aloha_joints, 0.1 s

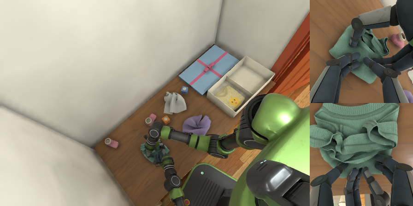R joints -15 5 91 39 -83 123, 464 -33 29, -17 4 -98, -25 -97 0, 62, tips 0 -40 146, 12 39 147, -12 39 147. L joints -37 -20 101 53 -10 91, 439 -25 34, 68 -18 -71, 25 -86 45, 6, tips 0 12 146, 12 -11 146, -12 -11 147. Torso joints 635. Base. Camera 185 80 1257, 35 -29 -89, -83 -54 -15
[-0.651, -0.352, 1.767, 0.928, -0.176, 1.597, 0.04, 0.000, 0.012, 0.146, 0.012, -0.011, 0.146, -0.012, -0.011, 0.147, -0.266, 0.095, 1.590, 0.679, -1.454, 2.154, 0.49, 0.000, -0.040, 0.146, 0.012, 0.039, 0.147, -0.012, 0.039, 0.147, 0.635, 0.000, 0.000, 0.000]

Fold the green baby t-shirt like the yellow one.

[-0.648, -0.345, 1.743, 1.020, -0.170, 1.503, 0.05, 0.000, 0.013, 0.146, 0.012, -0.011, 0.147, -0.012, -0.011, 0.147, -0.265, 0.094, 1.588, 0.681, -1.452, 2.153, 0.50, 0.000, -0.040, 0.146, 0.012, 0.039, 0.146, -0.012, 0.040, 0.147, 0.635, 0.000, 0.000, 0.000]
